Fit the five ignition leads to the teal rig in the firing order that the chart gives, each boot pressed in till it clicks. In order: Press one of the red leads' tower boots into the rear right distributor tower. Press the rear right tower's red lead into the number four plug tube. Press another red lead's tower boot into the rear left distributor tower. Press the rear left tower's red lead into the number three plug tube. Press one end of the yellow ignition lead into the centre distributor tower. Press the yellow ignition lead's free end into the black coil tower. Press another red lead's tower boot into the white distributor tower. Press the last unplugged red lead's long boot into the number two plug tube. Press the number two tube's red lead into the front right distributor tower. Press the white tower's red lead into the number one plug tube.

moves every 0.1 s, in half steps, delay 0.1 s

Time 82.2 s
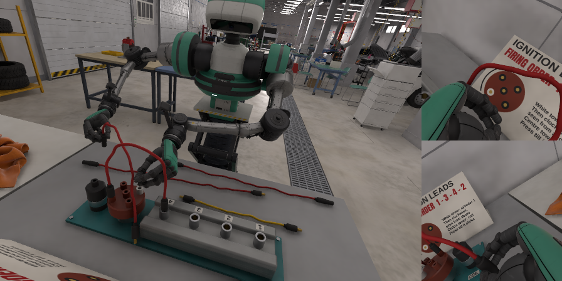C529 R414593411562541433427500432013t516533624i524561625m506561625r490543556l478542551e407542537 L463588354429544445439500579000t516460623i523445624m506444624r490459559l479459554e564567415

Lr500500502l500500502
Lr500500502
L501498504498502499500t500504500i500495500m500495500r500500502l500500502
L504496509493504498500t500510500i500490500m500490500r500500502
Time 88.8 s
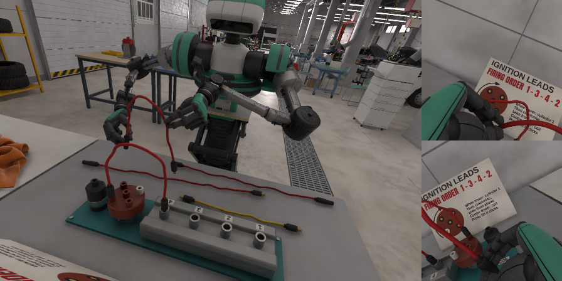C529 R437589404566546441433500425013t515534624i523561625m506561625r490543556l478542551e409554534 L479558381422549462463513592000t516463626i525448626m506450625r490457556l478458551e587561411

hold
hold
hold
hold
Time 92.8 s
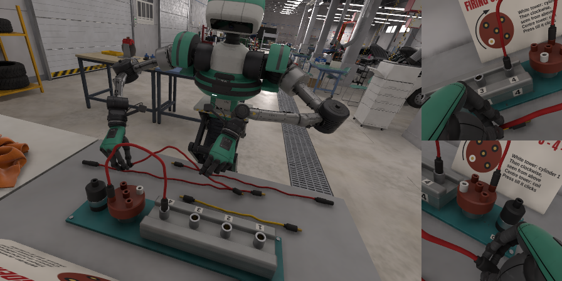C529 R436612397527596495482500402012t514534624i525560625m508561625r490543556l478542551e404554505 L506602384468595505517500599000t516463626i525448626m506451625r490457556l478458551e611554416

R445526504506500533500t506535483i496484493 L456552515496500478500
R455522501505502530500t506533485i496485494m498484492e500500492 L462544514497500482500
R466516503504502522500t506531486 L474532511497500488500
R478510504502500514500i496486494m499485492 L485520506498500492500
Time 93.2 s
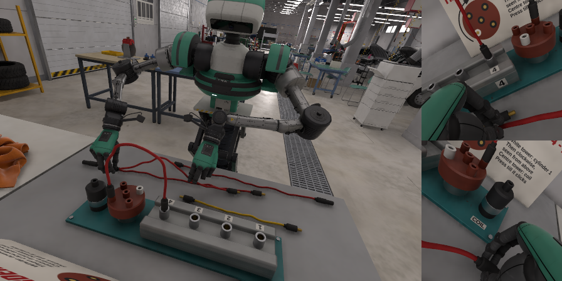C529 R423618399503600500482500402012t514533624i525560625m506561625r490543556l478542551e404554504 L497613387482598504518500598000t516463626i525448626m506451625r490457556l478458551e596560413

R490504502500500508500t506530487m500485493 L492508502
R498500500t506528488i498487495m500487494
R502498500t505523491i499489496m499489495
Rt505524491
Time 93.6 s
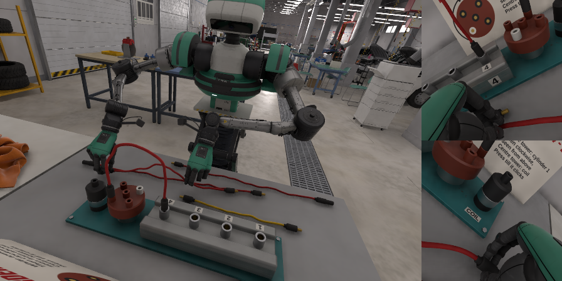C529 R420620399496600500482500402013t515533624i523561625m507561624r490543556l478542551e404554503 L495615388486599503518500598000t516463626i525448626m506451625r490457556l478458551e592561412

hold
Rt505525490i498488496m500488495
Rt505526490
R502498500t505527489i498487495m499487494
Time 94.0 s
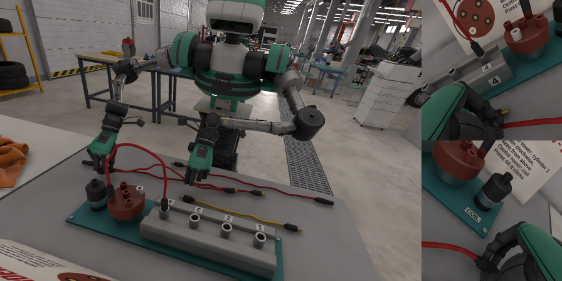C529 R420619399496600500482500402013t515533624i524561625m506561625r490543556l478542551e404554503 L495615388486599503518500598000t516463626i525448626m506451625r490457556l478458551e592561412

Rt504527489
hold
hold
R498500500 L500496500500504500500
R496500501500500502500 L498492500500510500500e505488495
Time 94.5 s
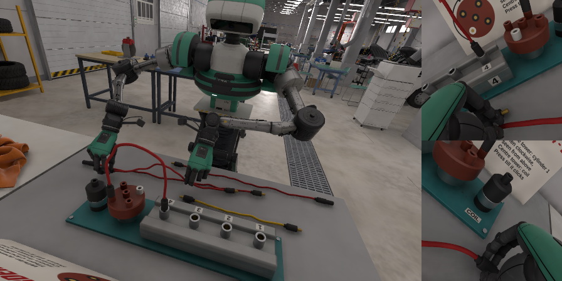C529 R420619399496600500482500402013t515533624i524561625m505561625r490543556l478542551e404554503 L495615388486599503518500598000t516463626i525448626m506451625r490457556l478458551e592561412

R494502501501498506500 L496486501500518500500e509482494
R492504500502498510500 L494484501500524498500
R487506499501498512500 L492486502500530498500
R485506500502498514500 L488492501500534498500
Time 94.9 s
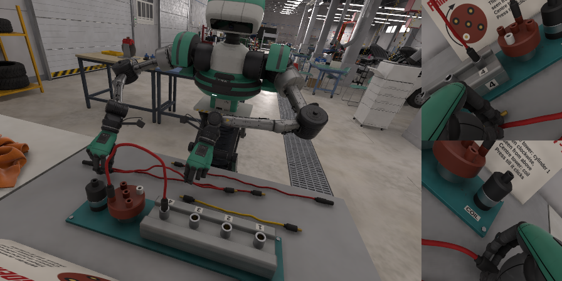C529 R419620399493600501483500401013t515533624i524561625m505561625r490543556l478542551e404554503 L495613388487599504529500596000t517463626i525448626m506451625r490457556l478458551e594558411

R485506500503500514500 L488500501500534498500
R487504499503500512500 L488508503499528496500m498519487
R492502500500500508500 L490510502499520496500
R494500500499500504500 L492508502498512499500
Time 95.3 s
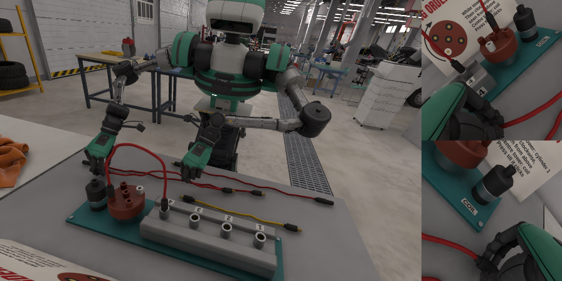C529 R415621399484599503484500401013t515533624i524561625m505561625r490543556l478542551e405556502 L492613389490599506550500587000t517463626i525448626m506452624r490457556l478458551e595556411

R498500500500500502500 L496504501500506500500
R500500500
Lt505450470
hold
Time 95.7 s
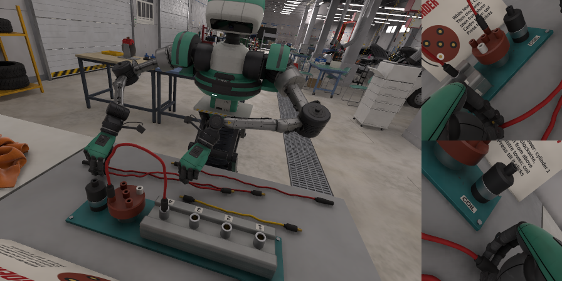C529 R415621399481598503484500401013t515533624i524561625m505561625r490543556l478542551e405556502 L491614389491599506555500584000t517463626i525448626m506452624r490457556l478458551e595556410

hold
R498498500 L497500497500496500500
R494498500 L494498493500492500500
R487500499 L486498487500486500500
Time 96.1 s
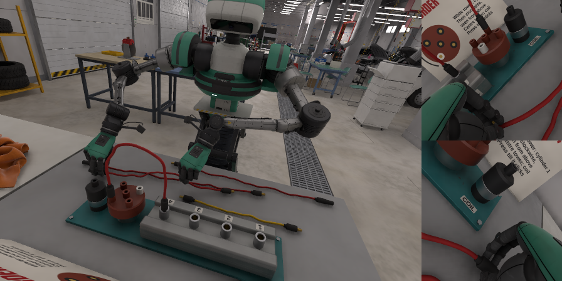C529 R415621399481598503484500401013t515533624i524561625m505561625r490543556l478542551e405556502 L491614389491599506554500584000t517463626i525448626m506452624r490457556l478458551e594556410

R483500498 L479498483500480500500
R477500500 L472500478498474500500e453504493
R473498499 L466500480498468500500
R471498499 L461504485500466500500
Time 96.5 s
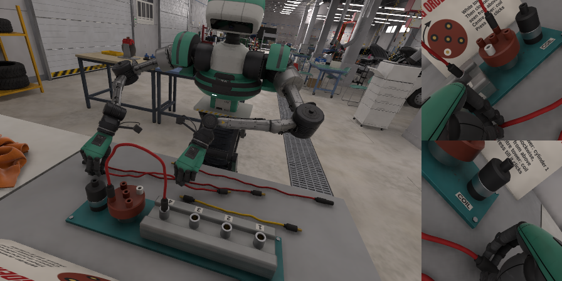C529 R411621399481598503484500401013t515533624i524561625m505561625r490543556l478542551e405555502 L487614385490599505542500591000t517463626i525448626m506452625r490457556l478458551e588558410

R469498500 L461510491500466500500
R469500500 L465512499500470500500
R473500499 L468512504498476500500
R482498501t504529487i497485494m500486493 L476510504498482500500
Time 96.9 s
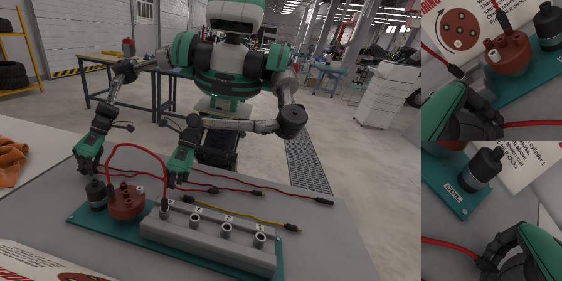C529 R405621398481598503484500401013t515533624i524561625m505561625r490543556l478542551e404554502 L480616383490599503520499598000t517463626i525448626m506452625r490457556l478458551e575560410

R490498501t504533484i497483493m500484492 L486506503500490500500
Rt504528488i498486495m500487494 L494502501500494500500
hold
hold
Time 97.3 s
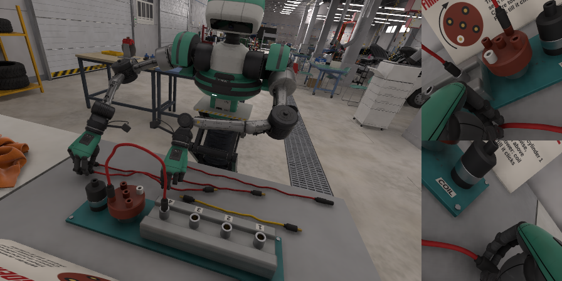C529 R402621398481598503484500401013t515534624i524561625m506561624r490543556l478542551e404553503 L476618383490599501511500599000t517463626i525448626m506452625r490457556l478458551e569562412

hold
Rt504527489 Lt505455475i492522489m498516489
Lt501476489i496507496m500502496r500500503l500500502
Lt499504498i499490499m500485500r500502504l501503505
Lt498514499i499484500m500480501r500503508l501503507
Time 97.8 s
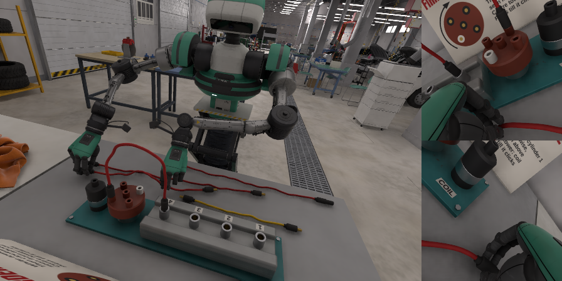C529 R402621398481598503484500401013t515533624i524561625m506561625r490543556l478542551e404553503 L476618383490599501511500599000t517462626i525446627m506450625r490457557l478458551e569562412

Rt504526489i497487495m499488494 Lt499518499i499484498m500481501
Lt499512500i499490499r500501505l500500504
Lt500504500i500498499m500497500
Lt500500501m500501500
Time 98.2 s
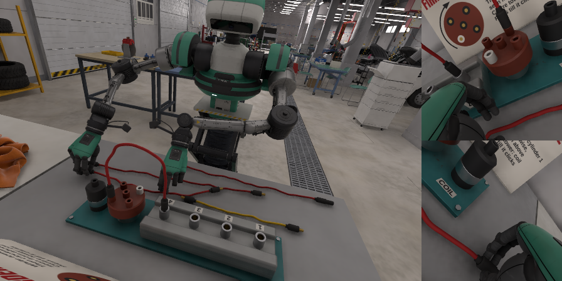C529 R402621398481598503484500401013t516533624i523561625m506561624r490543556l478542551e404554503 L476618383490599501511500599032t515476624i524429625m506429625r490460565l479461559e569562412

Rt503528488i498485495m499487494 L504494501m500502500
L509486504500498498500t500499500
L524476506500494494500
L542470510499488490500i500500501e516484490
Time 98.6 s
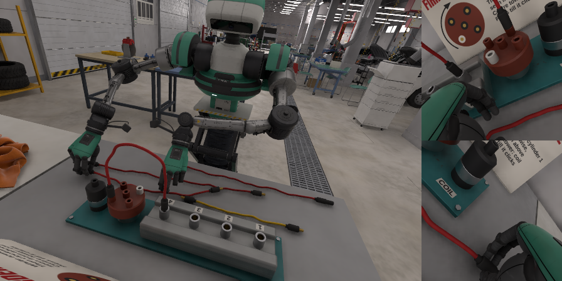C529 R402621398481598503484500401013t516534624i523562625m505561624r490543556l478542551e404554503 L477617384490599501510500599031t515476625i524430625m506430625r490460566l478461560e570562412

L561472513500484485500
L576482516500482484500
Rt502527489i499485495m500488495 L586492515502482483500
L593496516502482483500
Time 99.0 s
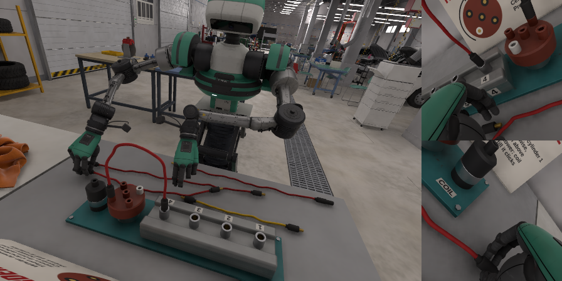C529 R402621398481598503484500401013t516534624i523562626m505561624r490543556l478542551e404554503 L488611386499600500500500600030t515476624i524430626m506430625r490460566l478461560e575559410

L591498516502480483500e545494499
Rt502526490i498486495 L586498515502482483500
L571498513502484485500
Rt502524491i497487495m500489495 L552500509503488489500
